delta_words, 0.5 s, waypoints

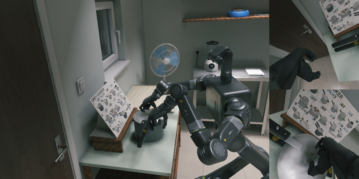R 45 733 1341, 1 100 0, -97 0 26, 32, tips 16 14 108, 16 79 109, 6 44 74, -10 40 66, -22 40 60. L 76 608 956, 1 100 0, 100 -1 4, 44, tips 15 -17 124, 24 -76 125, 6 -77 126, -10 -41 66, -21 -39 60. Base. Camera 911, -3 38 92, 100 7 0

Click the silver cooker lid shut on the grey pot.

R down 13 cw 1 open 1t500500500i500500500m500500500r500500500l501500500 L left 1 tipaway 0 close 1t500500500i500500500m500501500r500500500l500500500 B500500500
